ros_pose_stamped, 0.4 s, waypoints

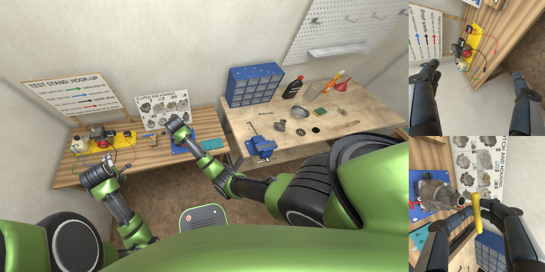R 641 57 1139, 83 7 -55, 55 4 83, 7, tips 0 -13 144, 12 11 146, -12 12 146. L 425 386 1147, 69 33 -65, -58 -28 -76, 126, tips 0 75 145, 12 -74 147, -12 -74 147. Base. Head -12 58. Camera 101 -13 1834, 52 -11 -85, -21 -98 0
right_pose: {position: {x: 0.6414, y: 0.0568, z: 1.1388}, orientation: {x: 0.597, y: 0.648, z: 0.348, w: 0.319}}
right_gripper: {position: 0.0074}
right_thumb: {thumb_x: 0.0000, thumb_y: -0.0132, thumb_z: 0.1438}
right_index: {index_x: 0.0115, index_y: 0.0112, index_z: 0.1459}
right_middle: {middle_x: -0.0115, middle_y: 0.0116, middle_z: 0.1455}
left_pose: {position: {x: 0.4254, y: 0.3858, z: 1.1473}, orientation: {x: -0.768, y: 0.483, z: -0.225, w: 0.356}}
left_gripper: {position: 0.1261}
left_thumb: {thumb_x: 0.0000, thumb_y: 0.0752, thumb_z: 0.1454}
left_index: {index_x: 0.0115, index_y: -0.0741, index_z: 0.1465}
left_middle: {middle_x: -0.0115, middle_y: -0.0741, middle_z: 0.1465}
base: {forward: 0.0000, left: 0.0000, turn_left: 0.000}
head: {pan: -0.208, tilt: 1.014}

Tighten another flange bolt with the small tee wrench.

right_pose: {position: {x: 0.6392, y: 0.0563, z: 1.1391}, orientation: {x: 0.596, y: 0.647, z: 0.350, w: 0.322}}
right_gripper: {position: 0.0000}
right_thumb: {thumb_x: 0.0000, thumb_y: -0.0072, thumb_z: 0.1413}
right_index: {index_x: 0.0115, index_y: 0.0052, index_z: 0.1439}
right_middle: {middle_x: -0.0115, middle_y: 0.0061, middle_z: 0.1435}
left_pose: {position: {x: 0.4256, y: 0.3859, z: 1.1473}, orientation: {x: -0.768, y: 0.483, z: -0.225, w: 0.355}}
base: {forward: 0.0000, left: -0.0001, turn_left: 0.000}
